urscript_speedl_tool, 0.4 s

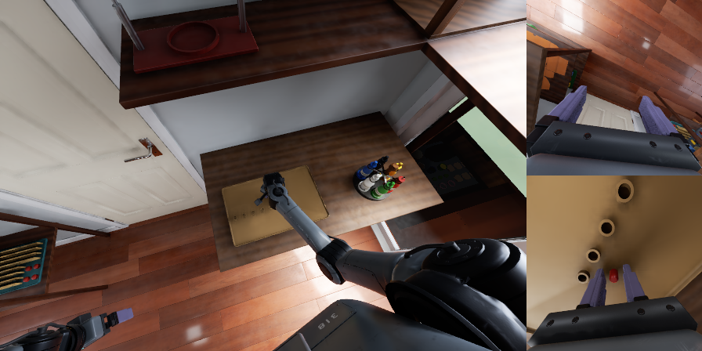R 39 921 296, 0 100 0, -84 0 55, 33. L -447 690 -167, 0 100 0, -85 0 -52, 94. Base. Head -31 66. Camera 942, 0 91 41, 100 0 0

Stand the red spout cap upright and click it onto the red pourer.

speedl(in_tool([0.000, 0.000, 0.000, 0.00, 0.00, 0.00]), a=5) # right
rq_move(255) # right
speedl(in_tool([0.000, 0.000, 0.000, 0.00, 0.00, 0.00]), a=5) # left
rq_move(0) # left
set_base([0.000, 0.000, 0.000])
set_head([0.00, 0.00])
